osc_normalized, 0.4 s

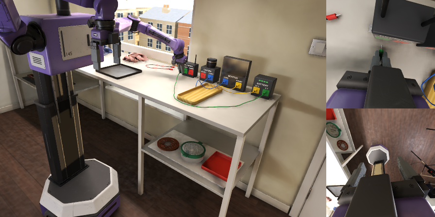R 448 -137 294, 0 0 -100, 0 -100 0, 94. L 355 689 48, 5 37 -93, 99 -13 0, 10. Base. Camera 1057 -755 537, -45 77 -45, 85 52 5

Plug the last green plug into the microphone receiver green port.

[0.000, 0.000, 0.000, 0.000, 0.000, 0.000, -1.00, -0.003, 0.009, 0.003, 0.000, 0.000, 0.000, 1.00, 0.000, 0.000, 0.000]
